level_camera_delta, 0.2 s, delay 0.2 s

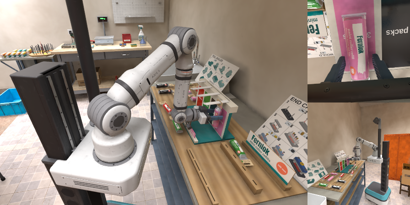R 344 521 756, 98 10 18, -18 -1 98, 54. Base. Camera 1491, 0 51 86, 100 1 0

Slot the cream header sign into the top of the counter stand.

R464498492500504500500 B500500500
